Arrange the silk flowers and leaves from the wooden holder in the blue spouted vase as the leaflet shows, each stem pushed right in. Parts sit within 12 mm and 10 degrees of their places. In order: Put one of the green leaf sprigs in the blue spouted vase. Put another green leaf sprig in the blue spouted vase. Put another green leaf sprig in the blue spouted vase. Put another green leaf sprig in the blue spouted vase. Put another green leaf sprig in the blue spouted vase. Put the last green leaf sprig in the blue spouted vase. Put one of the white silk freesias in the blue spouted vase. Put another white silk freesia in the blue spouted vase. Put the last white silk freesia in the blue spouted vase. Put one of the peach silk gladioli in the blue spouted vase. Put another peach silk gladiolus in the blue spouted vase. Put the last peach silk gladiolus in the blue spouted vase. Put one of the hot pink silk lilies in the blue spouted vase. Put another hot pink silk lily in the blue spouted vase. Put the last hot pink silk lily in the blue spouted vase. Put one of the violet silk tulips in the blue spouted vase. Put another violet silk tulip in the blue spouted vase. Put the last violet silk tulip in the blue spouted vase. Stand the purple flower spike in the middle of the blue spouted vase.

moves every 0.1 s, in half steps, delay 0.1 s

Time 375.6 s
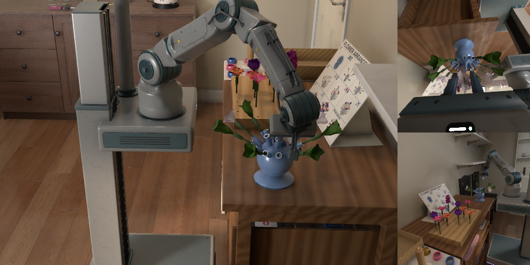C527 R561666561502569572400499504028e527590595

R498546479
R501526498
R500508500
R500500500
hold
hold
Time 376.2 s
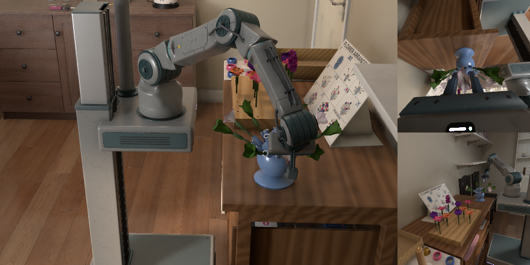C527 R560673556503570572400500504028e528598588

hold
R497502521
R496504540
R496510540e508480526
R498516525e511494516
R500518520
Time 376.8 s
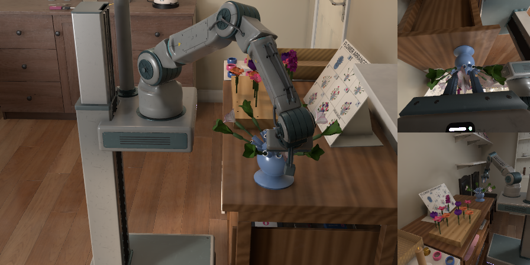C527 R560674562503570572400500504028e529594593

R503516523
R501516527
R501518527
R502516525
R502512521
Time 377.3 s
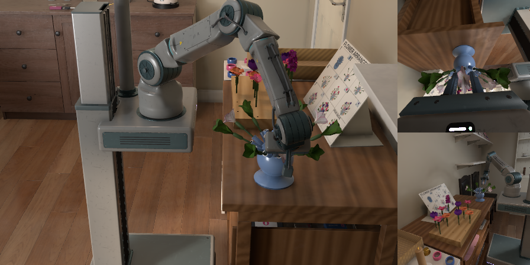C527 R560679568503570572400500504028e530592595

R501506513
hold
R500506509
R500506509
R500506509502500501540
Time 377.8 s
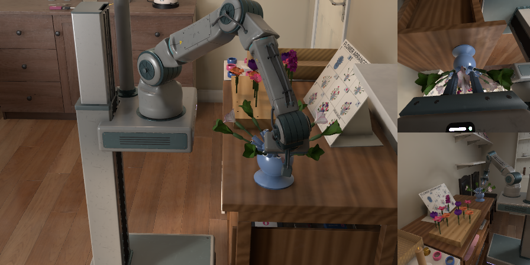C527 R560680570504570571400500505028e531591597

R502506510502500501540
R500506509500500500540
R498500499
hold
hold
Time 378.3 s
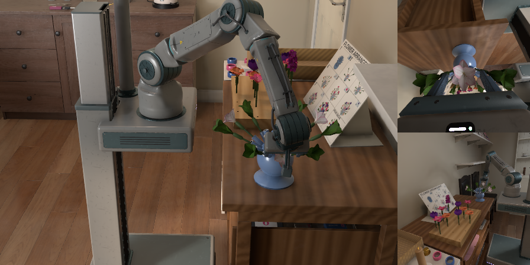C527 R560681571504570572400501505077e531591597

hold
R498500499
R499498497
R497486481
R498470464
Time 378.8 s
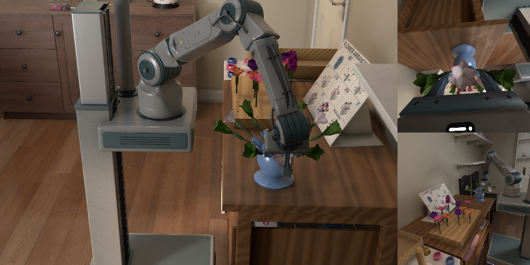C527 R560681571504570572400500505077e531591597

R498458460
R500454471
R500454509499500502500
R502456551
R503462587497498503500
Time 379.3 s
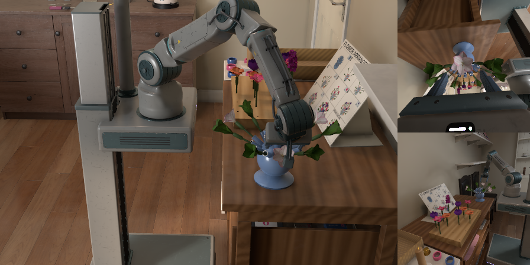C527 R559670566503570572400500505077e528590595

R503470602493498501500
R504478609492496499500
R504482609488492497497
R504488609487486494500
R504490611486482492500
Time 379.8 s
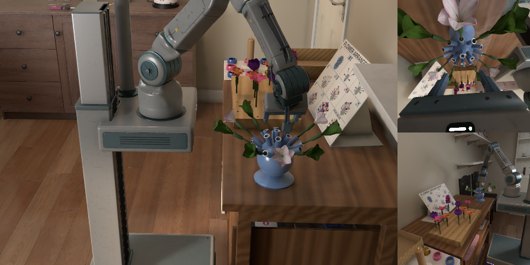C527 R561663594501575566400501500074e524572615

R502496610485476489500
R502498610484472486500
R502502610485468485500
R502502610486468483500
R502506608486466483500
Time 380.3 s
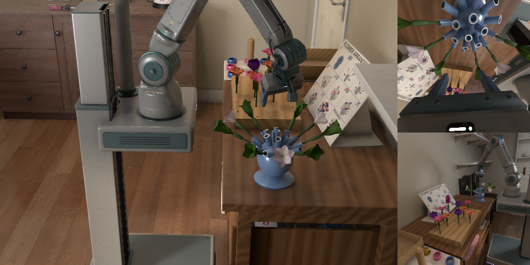C527 R561663623496584555404511475074e513559634

R502508608486466483500
R502510610486464483500
R499512611488464484500
R497512610488464484500
R498514608488464484500
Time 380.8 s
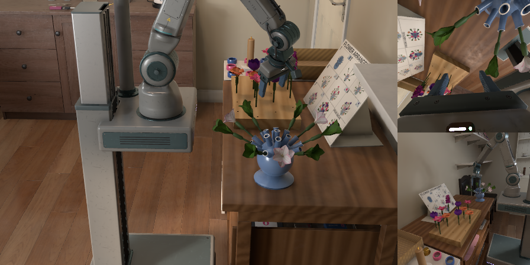C527 R562666652494591542420520444074e504554646

R496514608488462482500
R494514609489460480500
R492512608487460479500
R489512609487460481500
R487512608487460481500
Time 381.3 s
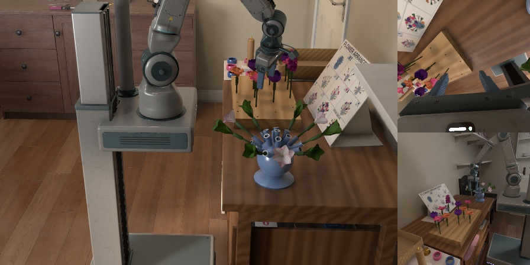C527 R560670681497596529449523417074e499553654

R487510608487458479500
R483508608487458479500
R480506609485458480500
R477506608484458482500
R475502607486458483500
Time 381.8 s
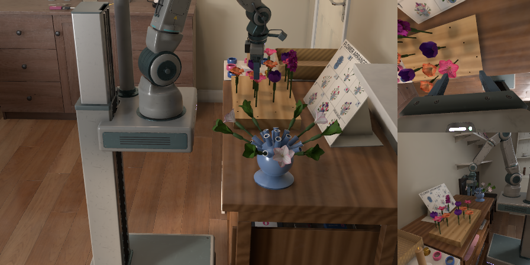C527 R556672709506599516488517402074e499553664

R471502605485462485500
R471502605486466487500e493514565
R468504606488472488500e494518567
R467504605491478491500e496522564
R466510601493484495500
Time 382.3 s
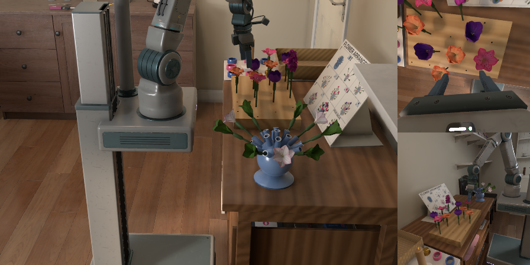C527 R548673738515599507520503402074e498557680

R469520596495490496500
R477528571
R488532543
R497522516
hold
